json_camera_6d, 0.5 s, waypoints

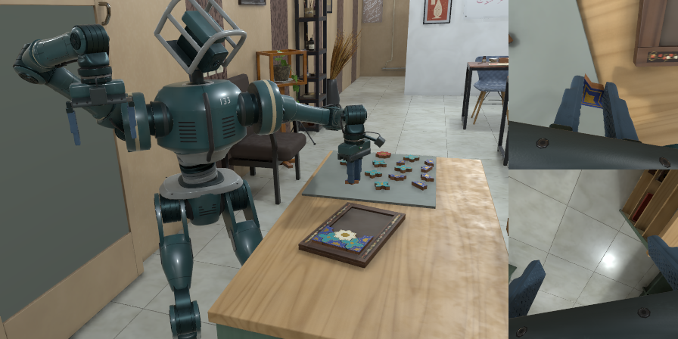R -334 -75 983, 5 94 32, 95 -15 28, 110. L 325 28 1421, 7 94 32, -76 26 -60, 22. Base. Camera 1384, -5 -94 -32
{"right": {"position": [-0.334, -0.075, 0.983], "rotation": [-0.309, -0.293, 0.905, 0.950, -0.146, 0.277], "gripper": 0.110}, "left": {"position": [0.325, 0.028, 1.421], "rotation": [0.649, 0.204, -0.733, -0.758, 0.259, -0.599], "gripper": 0.022}, "base": [0.000, 0.000, 0.000]}

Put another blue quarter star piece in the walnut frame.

{"right": {"position": [-0.335, -0.075, 0.983], "rotation": [-0.309, -0.294, 0.905, 0.950, -0.147, 0.277], "gripper": 0.110}, "left": {"position": [0.312, 0.073, 1.333], "rotation": [0.807, 0.137, -0.574, -0.587, 0.292, -0.755], "gripper": 0.000}, "base": [0.000, 0.000, 0.000]}
